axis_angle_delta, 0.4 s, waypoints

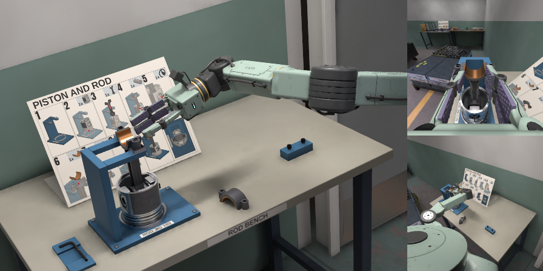R 842 397 1009, 41 88 -26, 91 -42 0, 42. Base. Camera -101 1444 1711, 52 -71 -47, -83 -54 -11

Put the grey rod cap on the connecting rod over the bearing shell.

position: -4.7 -6.0 0.0; rotation: -0.26 0.92 -0.28 16.3; gripper: 5.6
base: 0.0 0.0 0.0
